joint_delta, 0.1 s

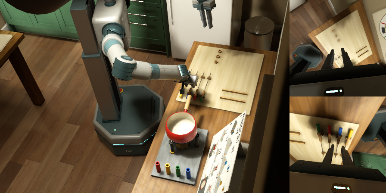R joints -32 117 8 118 131 -36 120, 498 -363 62, 15 47 -87, -95 30 0, 30. L joints 116 7 -95 84 -71 82 125, 615 -90 270, 15 -13 -98, 75 -63 20, 30. Torso joints 622. Base. Camera 519 -1809 1588, -14 66 -74, 99 6 -13

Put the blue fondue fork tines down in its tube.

R475499505497494517495500 L500500500499500500500500 B500500500
